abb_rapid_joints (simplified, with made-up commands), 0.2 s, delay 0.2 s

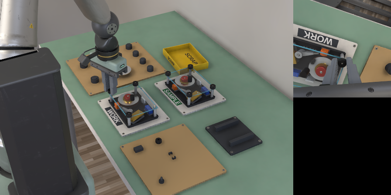R joints 29 30 -28 129 32 27 -15, 268 -308 860, 0 0 -100, 93 38 0, 17. Torso joints 528. Base. Camera -770 94 1657, 71 -36 -60, -46 -89 -2
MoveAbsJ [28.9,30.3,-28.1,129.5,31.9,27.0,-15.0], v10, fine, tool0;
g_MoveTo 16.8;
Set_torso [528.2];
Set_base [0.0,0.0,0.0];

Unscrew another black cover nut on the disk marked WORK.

MoveAbsJ [40.7,28.1,-14.7,129.2,16.6,24.5,-56.1], v300, fine, tool0;
g_MoveTo 9.6;
